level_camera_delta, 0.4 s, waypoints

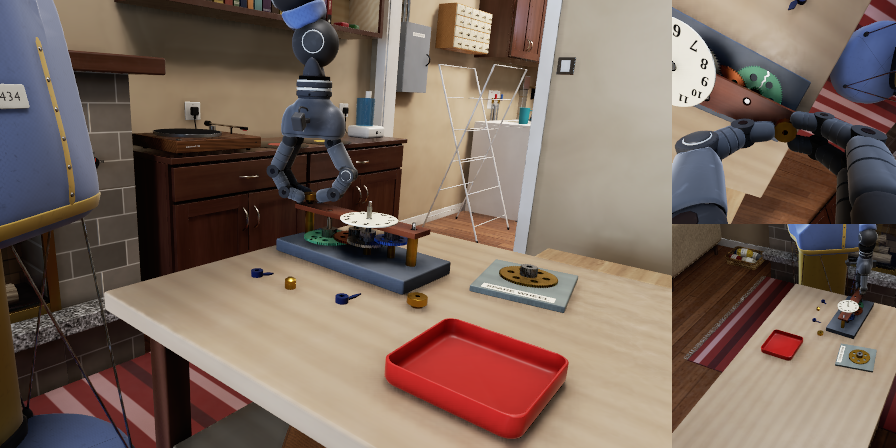R -36 192 880, 0 100 0, -94 0 33, 14, tips 0 -21 158, 15 16 160, -15 15 160. Camera 278, 1 26 97, 100 -4 0

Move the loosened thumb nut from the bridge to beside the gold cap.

R502500503500409499486t500506497i500493497m500495498
